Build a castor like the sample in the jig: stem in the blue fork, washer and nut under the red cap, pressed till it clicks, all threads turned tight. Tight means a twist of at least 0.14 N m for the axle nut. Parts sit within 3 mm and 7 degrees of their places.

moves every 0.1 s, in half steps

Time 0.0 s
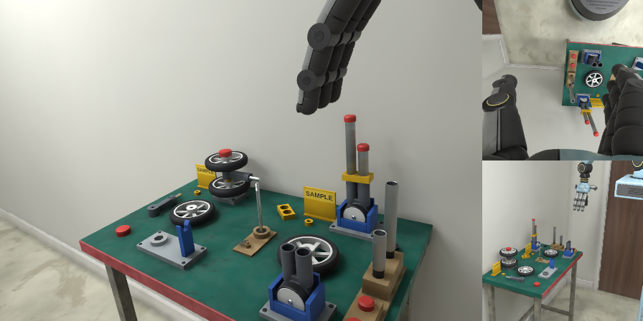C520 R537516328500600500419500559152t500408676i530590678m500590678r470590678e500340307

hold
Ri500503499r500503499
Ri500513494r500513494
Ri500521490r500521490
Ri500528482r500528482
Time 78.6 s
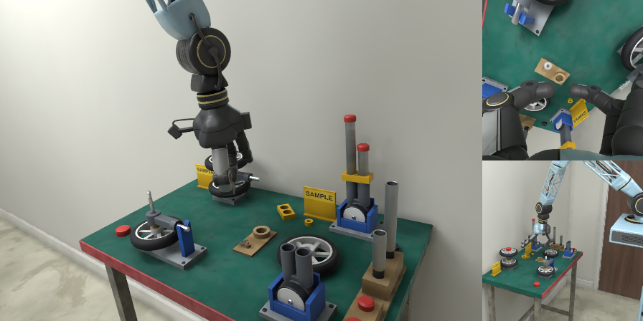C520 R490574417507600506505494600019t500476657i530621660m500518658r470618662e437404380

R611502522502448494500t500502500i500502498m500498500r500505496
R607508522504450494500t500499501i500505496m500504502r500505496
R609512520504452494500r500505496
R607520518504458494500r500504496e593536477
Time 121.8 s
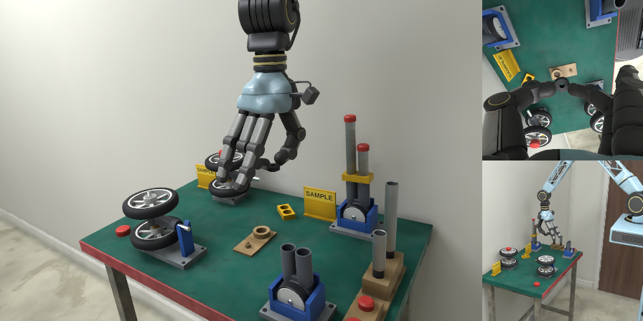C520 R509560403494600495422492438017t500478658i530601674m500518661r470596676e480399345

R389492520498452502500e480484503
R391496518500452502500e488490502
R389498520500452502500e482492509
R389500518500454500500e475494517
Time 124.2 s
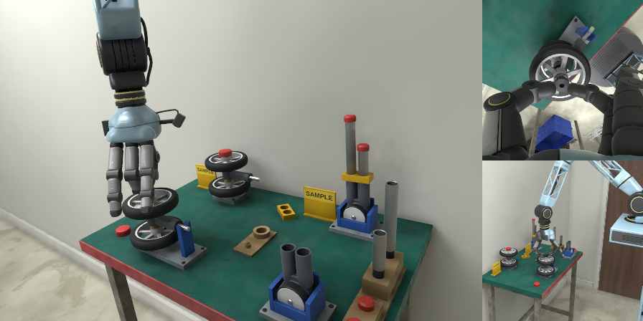C520 R443571415500600491498491400017t500478658i530601674m500518661r470596676e462402366

R500508500
R500500498
hold
R500500500
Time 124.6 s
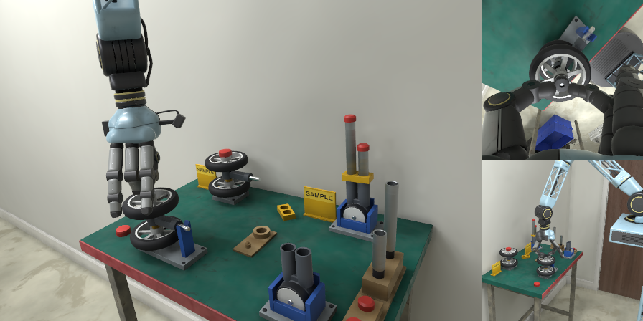C520 R443571415500600491498491400017t500478658i530601674m500518661r470596676e462402366

hold
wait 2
R500500498508538498500
R500500498516578497500
R500500498514600494500
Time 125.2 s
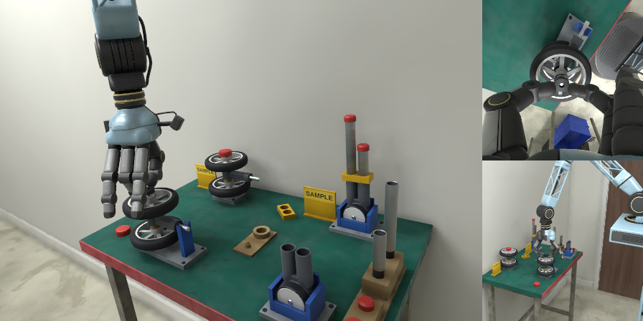C520 R443571415499600495480495402017t500478658i530601674m500518660r470596676e457399366

R502500500506608496500
R502500502500614500500
R502500500500616500500
R502500500500614500500e441492518
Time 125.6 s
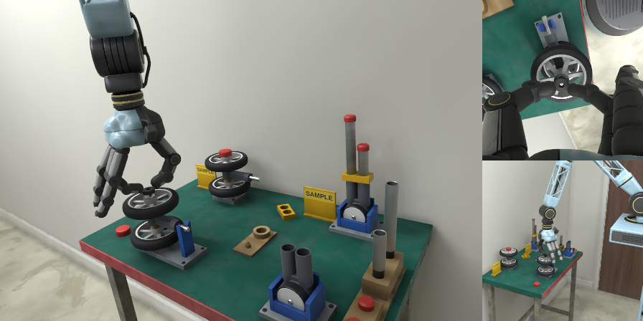C520 R443571415500600500416499446017t500477659i530601674m500518660r470596676e445395369

R500500500500614500500
R502500500498614500500
R502500498498614500500
R502500500500614500500
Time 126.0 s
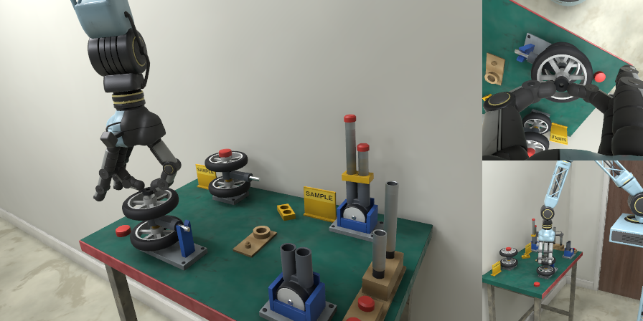C520 R443571415499600499407500536017t500477659i530601674m500517660r470596676e435394372

R500500500500614500500t500510494m500487493
R502500500500614500500
R502500498500614500500
R500500498500614500500
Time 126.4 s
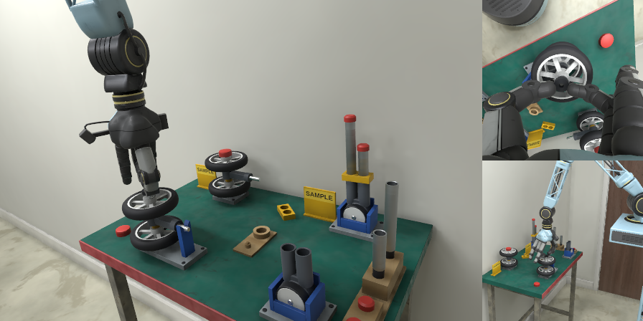C520 R443571415499600500455500589017t500477659i530601674m500518660r470596676e426394375

R500500498500614500500e441506516
R500500500500612500500
R500500500500612500500
R500500500500614500500
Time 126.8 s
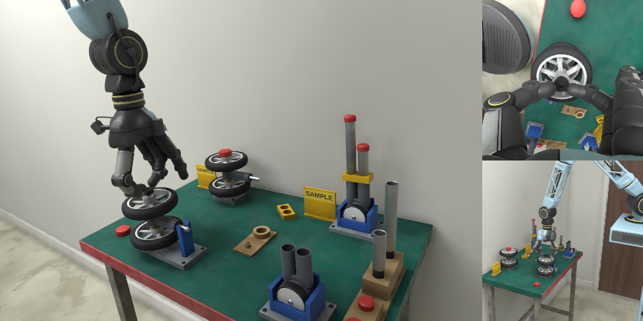C520 R443571415500600501546500589017t500477659i530601674m500518660r470596676e414396378

R500500498500614500500
R500500500500612500500
R500500500500610500500
R500500500500608500500e433522514
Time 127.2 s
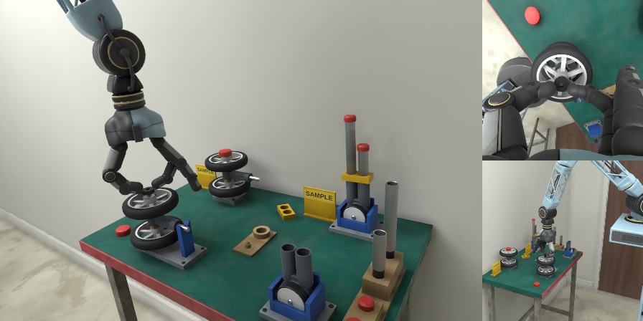C520 R443571415500600500596500527017t500477659i530601674m500518660r470596676e402399381

R500500500500604500500
R500500500500600500500
R502500500500596500500e444524512
R500500500502594500500
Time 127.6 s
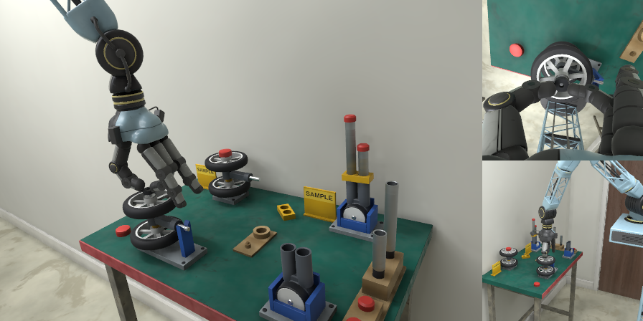C520 R443571415500600500593500462017t500477659i530601674m500518660r470596676e390404384

R498500500500594498500
R500500500500592500500
R500500500500590500500t500506497i500504498m500492497e452528508
R502500500502592500500t500501500i500501500m500498500
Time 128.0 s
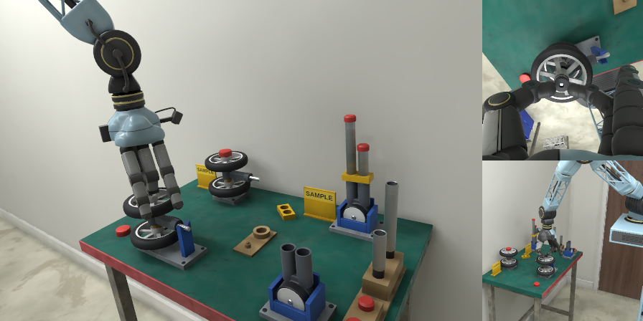C520 R443571415500600500541500409017t500477659i530601674m500518660r470596676e380409386

R500500500500590500500t500499500m500501500
R500500500500562500500e470520505
Rt500498500m500502500
Rt500498500m500502500
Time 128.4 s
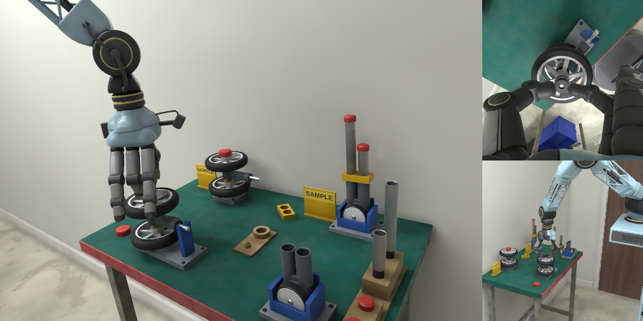C520 R443571415500600500498500400018t500477659i530600675m500518660r470596676e374413387

R502500500500500500500t500496500i500506497m500505500r500505497
Rt500496499i500513491m500506499r500516491
R500500500i500517488r500517490
Rt500499499i500512491m500503500r500518488
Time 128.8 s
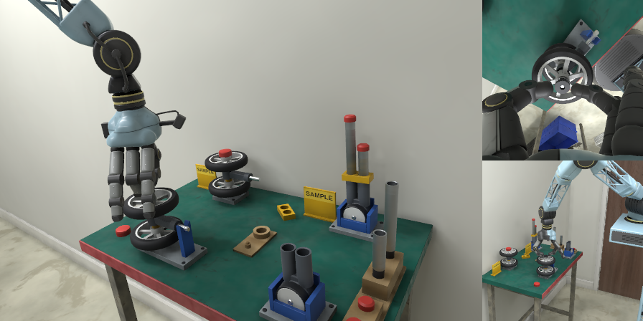C520 R443571415500600500497500400028t500473658i530610669m500524660r470608670e374413387

R500500498500496500500i500513490r500515489
R500500500500470500500i500509492r500512491
R500500500500436500500i500508494r500508494
R502500500500414500500e536476493
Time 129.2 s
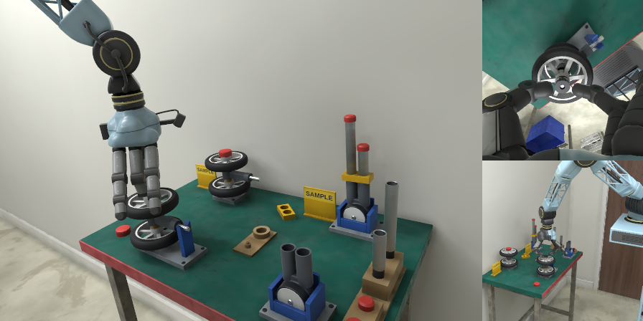C520 R443571415500600500512500401029t500473658i530621660m500525660r470623659e377411386

R500500498500410500500i500502498r500501499
R498500500500410500500
R500500500500408500500
R502500500500406500500r500502498e544478494
